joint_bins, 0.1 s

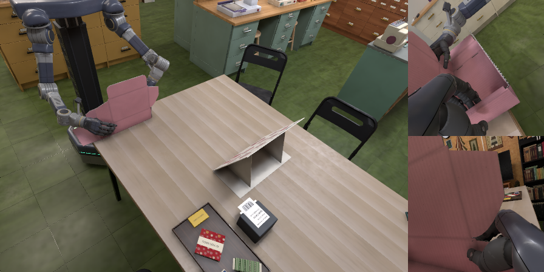R joints 36 27 -35 69 92 -46 -28, 621 -128 59, 24 84 -48, 91 -3 41, 0, tips 16 40 124, 20 54 126, 5 51 123, -12 46 121, -28 49 109. L joints 24 56 -43 67 73 -96 -65, 538 110 78, 0 -1 -100, 2 100 -1, 26, tips 15 -27 124, 21 -67 125, 4 -67 126, -13 -68 122, -27 -69 110. Torso joints 466. Base. Camera 1569 -466 992, -47 52 -71, 66 74 11

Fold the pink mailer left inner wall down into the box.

128 128 128 129 127 128 129 0 130 121 131 129 136 131 128 130 128 128 129 129 128 128 128 128 128 128 128 128 128 128 59 128 128 128 128 128 128 128 128 128 128 128 128 128 128 128 128 128 128 128
